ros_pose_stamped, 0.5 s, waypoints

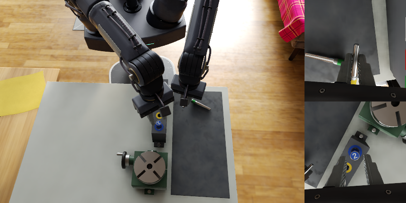R 618 42 147, 16 7 -98, 40 -92 0, 29. L 512 159 44, -2 -1 -100, -45 -89 2, 10. Camera 957 19 874, -48 2 -88, 12 99 -5
right_pose: {position: {x: 0.6183, y: 0.0416, z: 0.1474}, orientation: {x: -0.975, y: -0.203, z: -0.086, w: 0.019}}
right_gripper: {position: 0.0285}
left_pose: {position: {x: 0.5119, y: 0.1585, z: 0.0439}, orientation: {x: 0.972, y: -0.233, z: -0.008, w: 0.007}}
left_gripper: {position: 0.0101}

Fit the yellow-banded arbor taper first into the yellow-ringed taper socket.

right_pose: {position: {x: 0.5429, y: -0.0125, z: 0.2208}, orientation: {x: -0.949, y: -0.209, z: -0.224, w: 0.069}}
right_gripper: {position: 0.0255}
left_pose: {position: {x: 0.5145, y: 0.1238, z: 0.1311}, orientation: {x: 0.984, y: -0.041, z: -0.141, w: 0.102}}
left_gripper: {position: 0.0000}
